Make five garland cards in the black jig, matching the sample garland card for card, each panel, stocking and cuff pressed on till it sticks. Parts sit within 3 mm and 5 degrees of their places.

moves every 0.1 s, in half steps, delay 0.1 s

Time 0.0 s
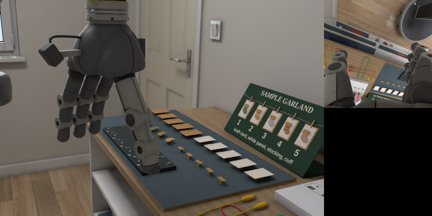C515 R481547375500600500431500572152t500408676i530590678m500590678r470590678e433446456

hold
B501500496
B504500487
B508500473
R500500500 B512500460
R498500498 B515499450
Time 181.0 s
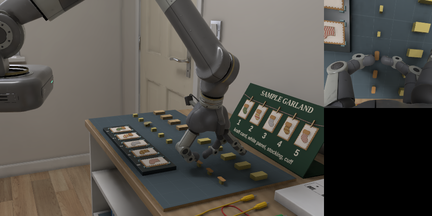C515 R529598476493596526589494546013t500481658i530625657m500517660r470623658e475463501

R500500500
hold
hold
R500506498
R500510498
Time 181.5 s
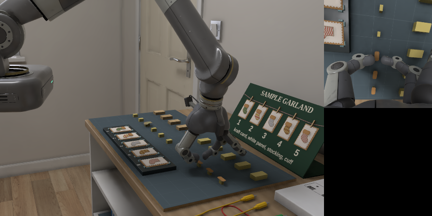C515 R529598476494596526589494546013t500481658i530625657m500517660r470623658e475464501

R500510500
R500506500
R500504500
hold
hold
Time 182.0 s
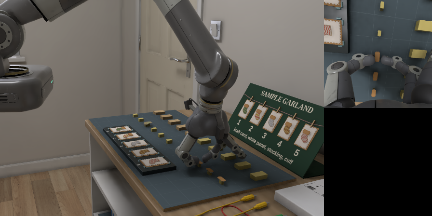C515 R529600476494596526589494546013t500481658i530625657m500517660r470623658e476465500

hold
Rt500505500m500495500
hold
Rm500495500
Rt500499500m500495500
Rm500495500
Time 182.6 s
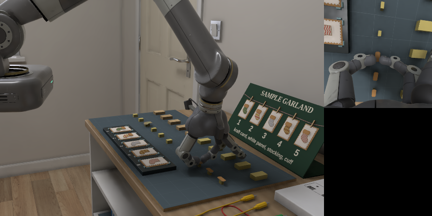C515 R529600476494596526589494546005t500484659i530625657m500512660r470623658e476465500

Rt500501499i500499500m500499499
Rt500503498i500496504m500498498r500499501
Ri500493506r500496503
Rt500504498i500493506m500497498r500495504
Rt500503499i500495504r500496503
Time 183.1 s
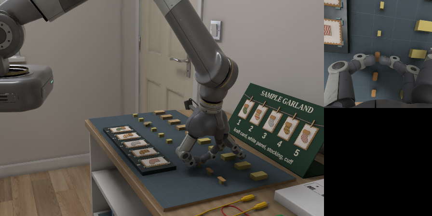C515 R529600476494596526589494546005t500483658i530620661m500512660r470620661e476465500

Rr500494504
Ri500503498r500494504
Rr500494504
R500490500
R500476500
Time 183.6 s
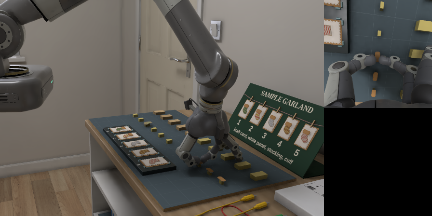C515 R529600476494596526589494546005t500484658i530616664m500512660r470613666e476465500

R489468509i500501499
R468466523496500500500r500501500e467462529
R446474541494502499500t500502499e452454547
R426488561492502499500i500499500r500501499
R414496567492504499500i500498501
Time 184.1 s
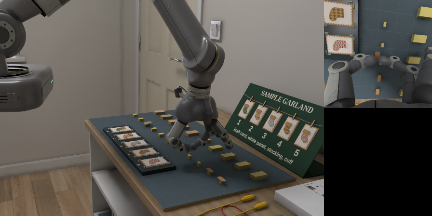C515 R517592485495597522589494545005t500484658i530617664m500512660r470613667e465453509

R414498567492504499500
R414498567492502499500i500498501r500501499
R414500569492502499500e430466549
R414500567490504499500
R416502564490504499500
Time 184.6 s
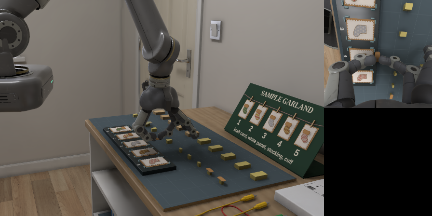C515 R493592504498599514591495541005t500484658i530614665m500512660r470613666e445442521

R435512551
R464524528498500500500
R489524511
R498512502
R498502500
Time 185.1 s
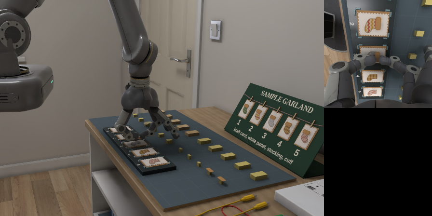C515 R484596511499599511591496541005t500484658i530614665m500512660r470613666e441442525

hold
hold
R502506500
R502510498500498500500
R502510498
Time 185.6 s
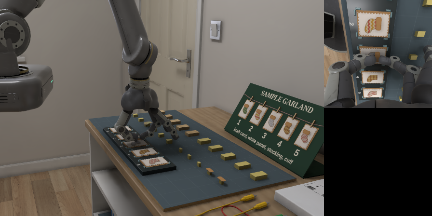C515 R484597511499599511591496541005t500484658i530614665m500512660r470613666e441442525

R500508500
hold
hold
hold
Rt500501500m500498499
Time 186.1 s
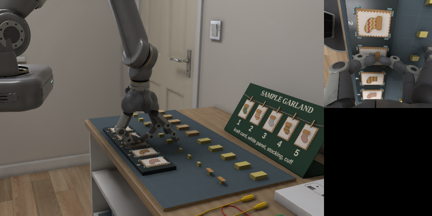C515 R484598511499599511591496541005t500484658i530614665m500512660r470613666e443443525

Rt500500499m500499500
Rt500498500m500502500
Rt500497500m500503500
Rt500496500i500501500m500505500r500501500
Rt500498500i500506496r500506496
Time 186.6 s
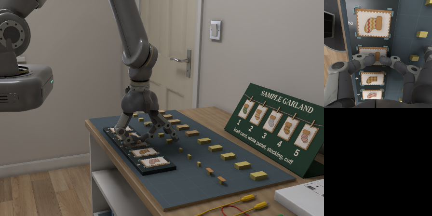C515 R484598511499599511591496541010t500481658i530614665m500514660r470614665e443443525

hold
hold
Ri500504497r500504497
Ri500504496r500504496
Ri500504497r500504496
Rt500501500i500503497r500503497
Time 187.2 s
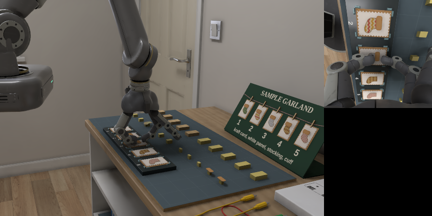C515 R484598511499599511591496541013t500480658i530621660m500517661r470621660e443443525

Rr500503498
hold
Ri500504496
R500496500i500505496
R500490500
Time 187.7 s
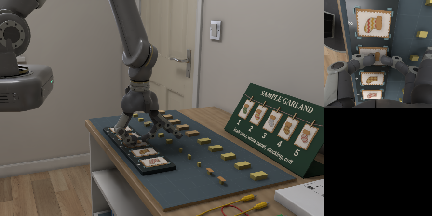C515 R484598511499599511591496541012t500481658i530620661m500517661r470625657e443443525

R504488502500500498500i500504496
R509490505500500496500i500501499
R515496507499500494500
R517502508499500494500e499504508
R513506509501502494500e503506508
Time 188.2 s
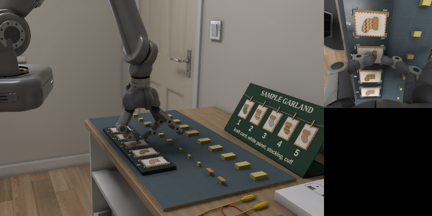C515 R486596512502599511591493541012t500481658i530625657m500517661r470625657e441442526

R507510505e506506503
R502512500500500500500e510508501
R500512500
R500510500
Rt500499501
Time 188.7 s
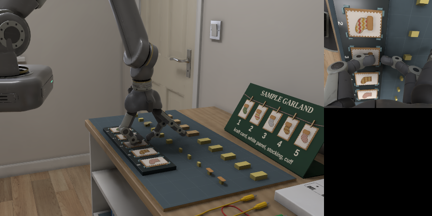C515 R488599513504599511591492541011t500482656i530625657m500517661r470625657e443443526

Rt500498502
Rt500498503
hold
Rt500497504
hold
R502498500
R502484500t500497504
R513474487
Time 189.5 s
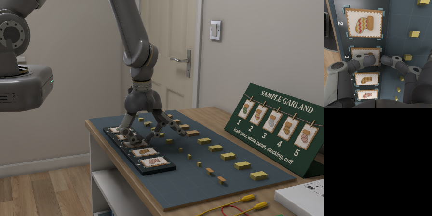C515 R488598513504599511591492541012t500481658i530625657m500517661r470625657e441442526

R535470463504500502500t500499500
R555480440506502503500t500501499
R569492427506502503500t500501498
R573498423506502503500e565530468
R571500423506502503500t500501499e565536466
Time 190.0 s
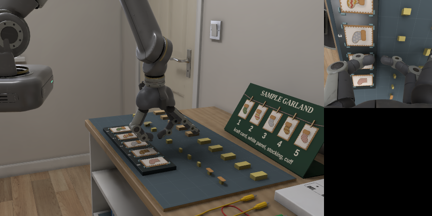C515 R501593499502599515591492540013t500480658i530625657m500517661r470625657e452445517

R571500423506502503500e564536458
R573500423506502503500e562538452
R573500423508502503500e559542448
R571500423508502503500
R571502425506502503500
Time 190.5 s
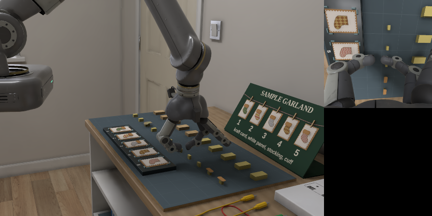C515 R519593480498598521592493538013t500481658i530625657m500517661r470625657e466454507

R569506427506504501500
R553514445504502502500
R525526471502500500500
R509524491
R502512500
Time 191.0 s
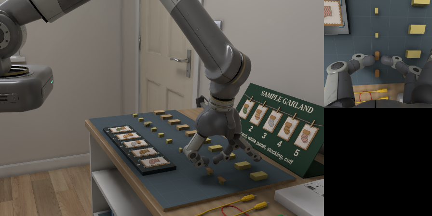C515 R534597463495596526593494537013t500481658i530625657m500517661r470625657e479467493

hold
hold
hold
hold
R498504500
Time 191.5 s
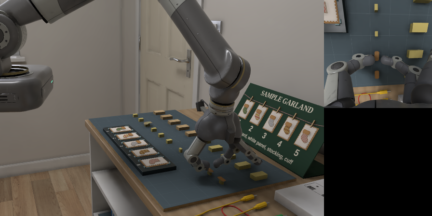C515 R535598464496596526593494536013t500481658i530625657m500517661r470625657e479467493

R498510498
R500510498
R500508500
R500504500
hold
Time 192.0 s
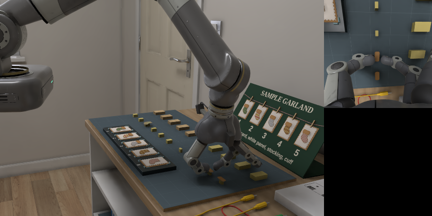C515 R534600463496596526593494536013t500481658i530625657m500517661r470625657e480468493

hold
hold
Rt500505500m500494500
hold
hold
Rt500499500m500494500
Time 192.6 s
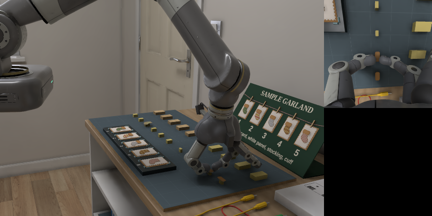C515 R534600463496597526593494536005t500484658i530625657m500512661r470625657e480468493

Rt500500499m500498498
Rt500501498i500496503m500497497r500497503
Rt500504498i500494505m500497497r500495504
Ri500493506r500494505
Rt500503499i500492506m500496499r500495504
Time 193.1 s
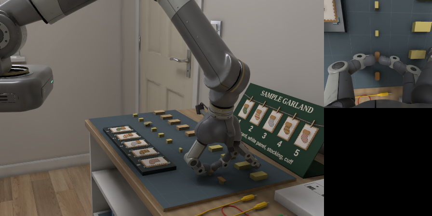C515 R535600463497597526593494536005t500483658i530620661m500511660r470621661e480468493

Ri500493505r500494504
hold
R500492500i500497502r500495503e501500506
R500478500r500497502
R489470509i500499501
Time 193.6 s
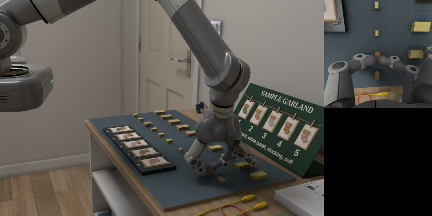C515 R535598463496596526593494536005t500483658i530612667m500511661r470613666e479468494

R472466519498500500500r500500501
R451472535496498498500i500501499r500501500
R429486553492498499500r500501499
R417496560490498499500i500502499r500501499e447454559
R415498560492496499500e445458558
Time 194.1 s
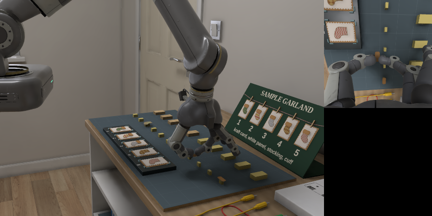C515 R519592474498598521592494538005t500483658i530613666m500511661r470613666e467454504

R415500560492496501500e443460550
R417500560490498501500e440462546
R417500560490498501500i500501499e440464544
R419502560492498499500e442468540
R438512544494498499500
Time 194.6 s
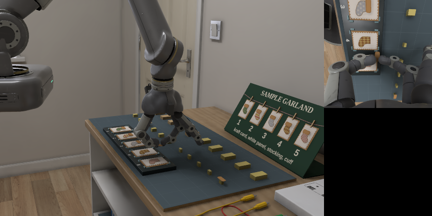C515 R496592491499599513591495540005t500483658i530614665m500511661r470614665e450443517

R468524523
R491524509
R498512500
R498502500
hold
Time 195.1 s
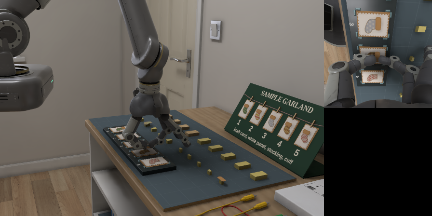C515 R491596494499599511591496541005t500483658i530615665m500511661r470614665e450444518

hold
R502506498
R500510498
R500510500
R500506500
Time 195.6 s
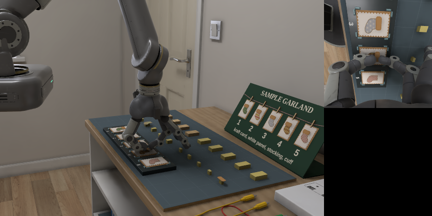C515 R492598494499599511591496541005t500483658i530615665m500511661r470614665e452445518

R500504500
hold
hold
R500500500498500500500t500502499i500499500m500497498
Rt500501500i500499500m500499500
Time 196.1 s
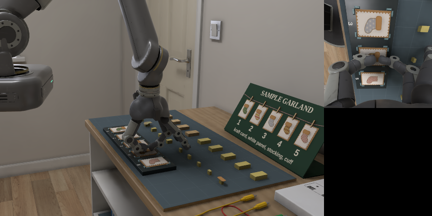C515 R492598494499599511591496541005t500483658i530615665m500511661r470614665e452445518

Rt500499500i500501500m500501500
Rt500498500m500502500
Rt500496500m500504500
Rt500496500m500504500
Rt500496500i500501499
